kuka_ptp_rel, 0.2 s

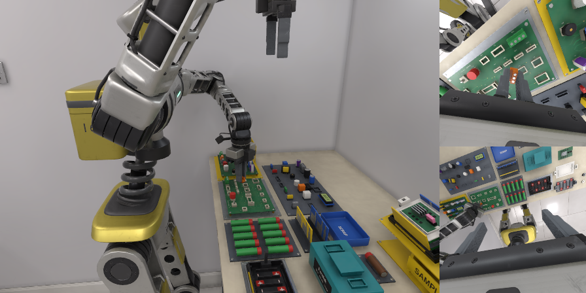R joints 148 16 -107 85 -35 98 -115, 339 -37 497, 0 0 -100, 0 -100 0, 110. L joints 76 63 -107 132 -116 73 30, 287 223 57, 0 0 -100, 69 72 0, 13. Torso joints 472. Base. Camera 197 -693 523, 2 94 -35, 100 -3 -3

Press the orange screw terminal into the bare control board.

L: PTP_REL {A1 -0.75, A2 0.74, A3 -2.74, A4 4.20, A5 -4.10, A6 -0.07, A7 -17.28}
L: GRIP(0.3)
